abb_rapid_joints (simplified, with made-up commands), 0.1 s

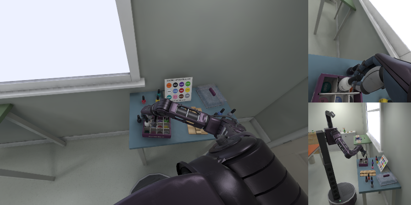R joints 14 45 -36 113 36 -58 13, 434 -152 117, -1 1 -100, 87 50 0, 10, tips 13 28 104, 20 50 105, 6 49 105, -9 36 48, -18 35 43. Torso joints 806. Base. Camera 117 -37 718, 54 -27 -80, -46 -89 0
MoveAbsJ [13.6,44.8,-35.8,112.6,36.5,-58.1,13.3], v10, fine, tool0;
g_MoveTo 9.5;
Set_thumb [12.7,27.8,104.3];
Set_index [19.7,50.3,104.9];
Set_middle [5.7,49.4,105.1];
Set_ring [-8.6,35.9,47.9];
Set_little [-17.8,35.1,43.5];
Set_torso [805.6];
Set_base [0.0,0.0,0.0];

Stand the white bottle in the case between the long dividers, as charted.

MoveAbsJ [12.2,43.3,-36.8,108.4,34.9,-53.9,11.6], v200, fine, tool0;
g_MoveTo 0.0;
Set_thumb [13.4,35.4,102.1];
Set_index [19.7,47.3,104.0];
Set_middle [5.4,45.6,103.7];
Set_ring [-9.1,36.4,47.5];
Set_little [-17.7,35.1,43.1];
